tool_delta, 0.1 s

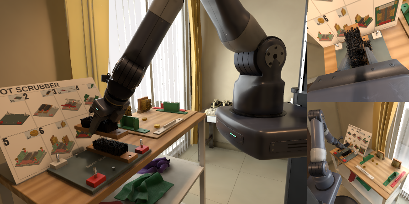R -186 193 587, -54 76 36, 56 0 83, 45. Base. Camera 314, -1 20 98, 100 6 0

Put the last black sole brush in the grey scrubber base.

R475464523501500500490 B500500500
